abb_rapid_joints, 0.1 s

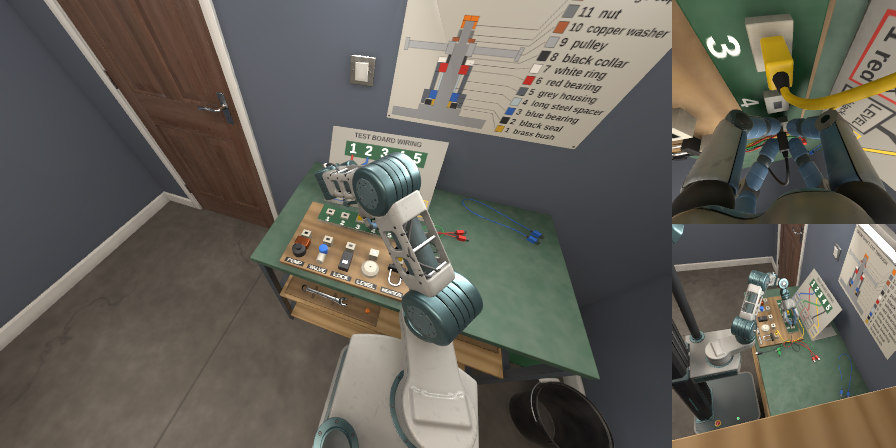R joints -14 -41 42 92 61 57 54, 551 181 71, 17 -59 -79, 61 -57 56, 21, tips 0 -19 156, 18 0 155, 0 21 156, -22 0 156. Torso joints 562. Base. Head 20 52. Camera 11 188 707, 58 21 -79, 33 -94 0
MoveAbsJ [-14.3,-40.5,42.1,92.0,60.6,56.8,54.4], vmax, fine, tool0;
g_MoveTo 21.1;
Set_thumb [0.0,-19.4,155.6];
Set_index [18.1,0.0,154.6];
Set_middle [0.0,20.7,156.3];
Set_ring [-21.7,0.0,156.3];
Set_torso [561.5];
Set_base [0.0,0.0,0.0];
Set_head [19.5,52.1];

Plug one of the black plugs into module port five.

MoveAbsJ [-14.1,-40.7,42.4,92.1,59.8,56.5,55.1], vmax, fine, tool0;
g_MoveTo 17.7;
Set_thumb [0.0,-19.8,155.6];
Set_index [18.6,0.0,154.7];
Set_middle [0.0,16.7,154.3];
Set_ring [-17.8,0.0,154.4];
